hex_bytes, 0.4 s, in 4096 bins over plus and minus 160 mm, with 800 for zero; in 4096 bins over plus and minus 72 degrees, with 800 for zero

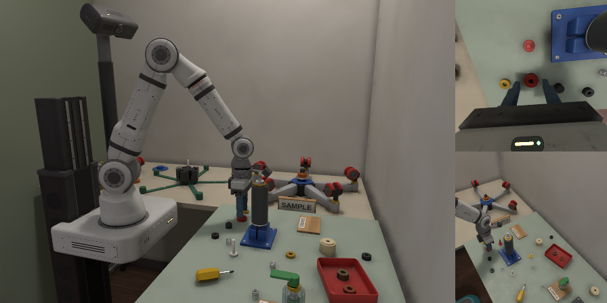R 44 428 991, -1 100 0, -31 0 -95, 47. Camera 465, 0 22 98, 100 1 0

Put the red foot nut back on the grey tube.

8037FF8DE800800800933
